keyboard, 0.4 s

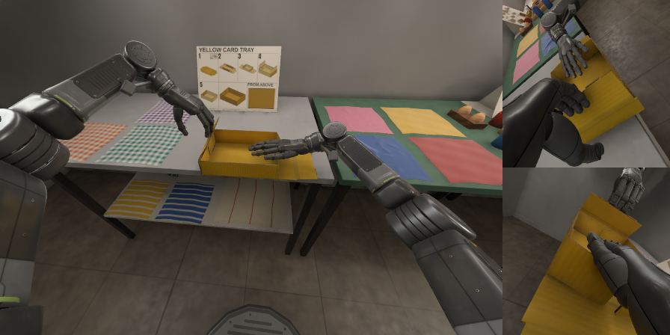R 75 433 429, -48 87 -9, -87 -46 15, 28, tips 53 104 74, 26 140 101, 4 153 102, -18 145 97, -40 123 85. L -185 305 466, 0 100 0, -100 0 8, 56, tips 15 -11 124, 21 -83 125, 4 -81 125, -13 -84 122, -27 -85 109. Base. Head 6 36. Camera 1268, -1 71 70, 100 2 0

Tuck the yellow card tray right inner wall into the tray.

L> f1 z2 middle 0 -2 -1
